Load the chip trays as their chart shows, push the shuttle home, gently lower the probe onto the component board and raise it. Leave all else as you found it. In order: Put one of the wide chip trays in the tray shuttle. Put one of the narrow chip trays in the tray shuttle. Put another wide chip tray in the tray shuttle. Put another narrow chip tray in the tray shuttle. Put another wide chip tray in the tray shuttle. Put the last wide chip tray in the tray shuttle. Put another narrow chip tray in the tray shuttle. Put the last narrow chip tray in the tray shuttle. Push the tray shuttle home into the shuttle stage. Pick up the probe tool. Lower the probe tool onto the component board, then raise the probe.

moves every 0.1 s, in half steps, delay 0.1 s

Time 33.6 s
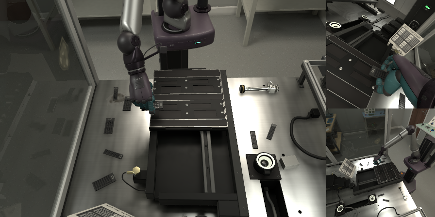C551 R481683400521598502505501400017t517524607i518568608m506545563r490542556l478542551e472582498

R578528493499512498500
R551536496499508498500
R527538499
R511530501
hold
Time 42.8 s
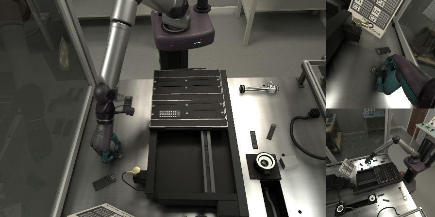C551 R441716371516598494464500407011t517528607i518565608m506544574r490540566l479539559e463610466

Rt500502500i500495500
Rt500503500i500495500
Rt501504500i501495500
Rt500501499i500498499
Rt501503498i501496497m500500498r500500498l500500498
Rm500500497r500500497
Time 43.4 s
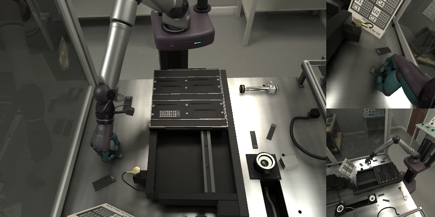C551 R441716371516598494464500407006t517530607i518559609m506544574r490540566l479539559e463610466

Rt500505498i501494497m500500497l501500497
Rt500505498i501493497m500500497r500500497
R501496502i501492497m500500497r500500497l501501498
R501490502t500506497i501492496m500500497r500500497l500500498
R503474501i502491496m500500497r500500497l500500498
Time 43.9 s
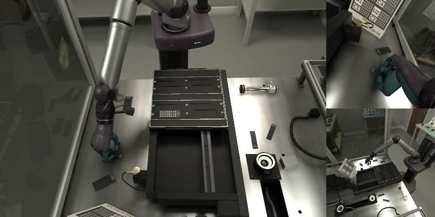C551 R441716371516598494464500407005t518531607i518560609m506544569r490540562l479539556e463610466

R505452503t500507496i502491495m500500497l500500498
R513422506500496500500
R526398515500494500500m500501497r499501498l500501498
R552384525499490498500
R580386537499488498500
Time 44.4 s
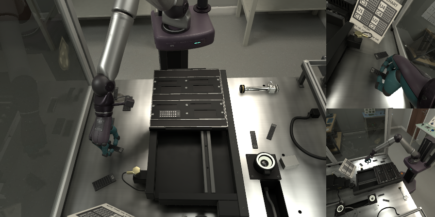C551 R443704372517598494466500406006t518531607i518560609m506544564r490541558l479540552e466605469

R607406549499484498500r500501499l500501499
R624428558499484498500
R635452563499482496500
R642470565499482496500r500502499
R644484566501480496500
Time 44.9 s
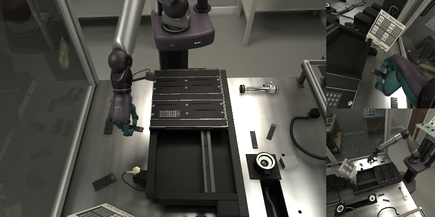C551 R465688381519598495476500403006t518531607i518560609m506545563r490542557l478541551e476590481

R647492567501480497500
R647496567501482497500
R647498567501482497500
R642500567499484496500
R638502566499484496500
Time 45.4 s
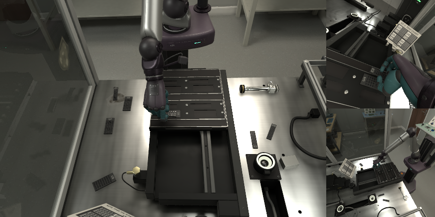C551 R493686394521598498488500401006t518531607i518560609m506545563r490543556l478541551e485582491

R628504561499486498500
R615506555501488497500
R597508544
R578512537501494497500
R553516527
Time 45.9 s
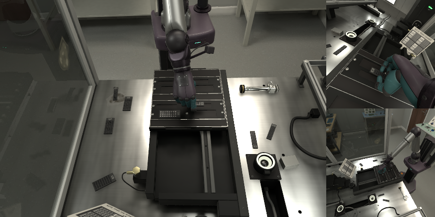C551 R517688405522598499496500400006t518531607i518560609m506545563r490543556l478541551e494578497

R534520520
R516516510
hold
hold
hold
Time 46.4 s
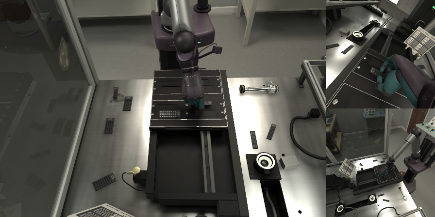C551 R523691407523597500497500400006t518531607i518560609m506545563r490543556l478541551e497578496

R499498503
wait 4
R498498501
R496498501
hold
hold
hold
R498500501
R498502501499500503500
R497504499499500504500
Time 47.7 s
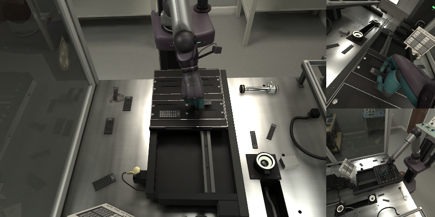C551 R522691407523597500497500400006t518531607i518560609m506545563r490543556l478541551e496578496

R497506499500500506500
R497508499501500508500
R496508499
R498508501
R498506501
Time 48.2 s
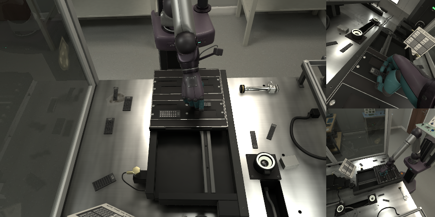C551 R522692407519598500497500400006t518531607i518560609m506545563r490543556l478541551e500578495

hold
hold
hold
hold
R499500503499500503500
R499498503499500504500
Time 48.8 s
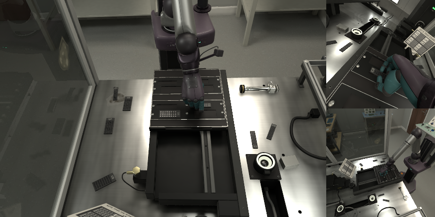C551 R522693407518598500497500400006t518531607i519560609m506545563r490543556l478541551e500579495

R499500503
hold
R499502503
hold
R499504503
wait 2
R498498501
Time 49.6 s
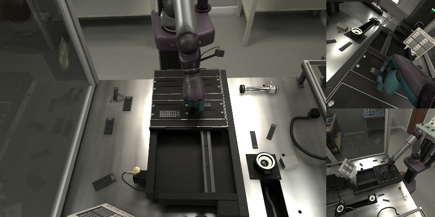C551 R522693407516599499497500400006t518531607i519560609m506545563r490543556l478541551e502579495

hold
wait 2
Rt500506497i501492496
Rt500503499i500496499
R499500503t500499500i500501500
Rt500497501i500503500
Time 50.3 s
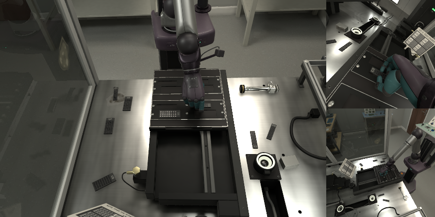C551 R522693406516599499497500400006t518531607i518560609m506545563r490543556l478541551e502579495

Rt500496500i500504500
Ri500503500
hold
Ri500501500
R499498503t500499500i500501500
R499490503
R499482503t500499500
